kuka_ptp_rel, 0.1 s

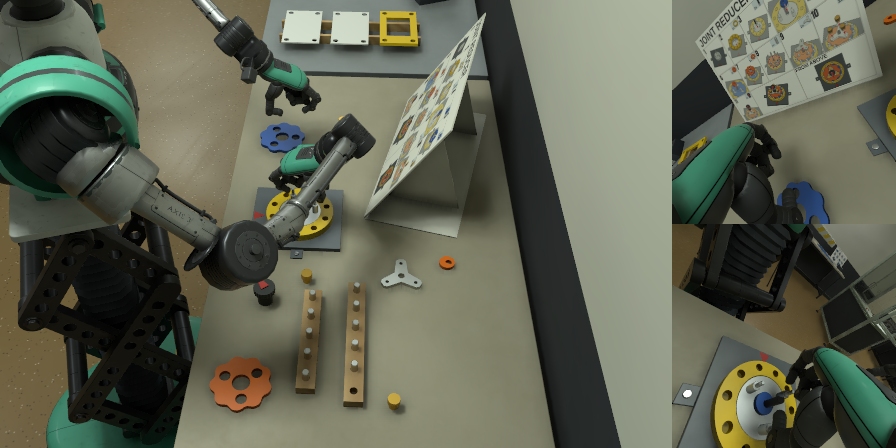R joints 43 24 -53 84 86 -93 -96, 380 -30 65, 2 11 -99, -77 63 5, 21, tips 16 22 107, 17 72 108, 6 44 74, -10 41 66, -22 39 59. L joints 84 65 -110 125 32 -55 75, 425 180 104, 1 0 -100, -99 14 -1, 24, tips 17 -19 106, 16 -74 107, 6 -43 74, -10 -41 66, -22 -40 60. Torso joints 363. Base. Camera 141 -1041 1051, 21 67 -72, 95 -30 0

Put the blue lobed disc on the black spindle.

R: GRIP(21.2)
L: PTP_REL {A1 -2.17, A2 2.22, A3 -1.02, A4 -0.27, A5 -3.37, A6 2.92, A7 0.04}
L: GRIP(23.7)
L: SET_little({little_x -0.2, little_y 1.1, little_z -0.1})
